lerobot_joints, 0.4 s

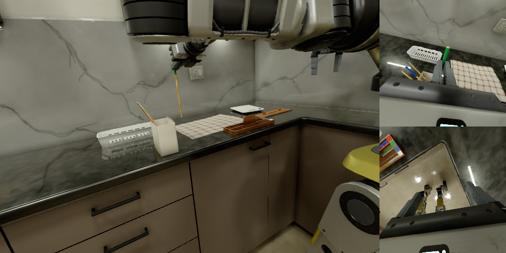R joints 101 54 -86 107 -80 100 -126, 420 -235 1097, 0 0 -100, 0 -100 0, 110. L joints 78 102 -68 137 36 -63 67, 433 441 1183, 86 36 -36, 35 -93 -9, 6. Torso joints 461. Camera -257 542 1139, 95 -18 -27, -21 -97 -11
{"right_j1.pos": 100.9, "right_j2.pos": 54.1, "right_j3.pos": -86.3, "right_j4.pos": 106.9, "right_j5.pos": -80.2, "right_j6.pos": 100.0, "right_j7.pos": -126.1, "right_grip.pos": 100, "left_j1.pos": 77.7, "left_j2.pos": 101.8, "left_j3.pos": -68.3, "left_j4.pos": 136.7, "left_j5.pos": 35.5, "left_j6.pos": -63.0, "left_j7.pos": 67.0, "left_grip.pos": 5, "t1.pos": 461.1}

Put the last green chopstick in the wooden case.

{"right_j1.pos": 100.8, "right_j2.pos": 54.2, "right_j3.pos": -86.3, "right_j4.pos": 107.0, "right_j5.pos": -80.2, "right_j6.pos": 99.9, "right_j7.pos": -126.1, "right_grip.pos": 100, "left_j1.pos": 76.3, "left_j2.pos": 81.3, "left_j3.pos": -67.8, "left_j4.pos": 133.0, "left_j5.pos": 42.8, "left_j6.pos": -73.4, "left_j7.pos": 48.1, "left_grip.pos": 0, "t1.pos": 461.8}
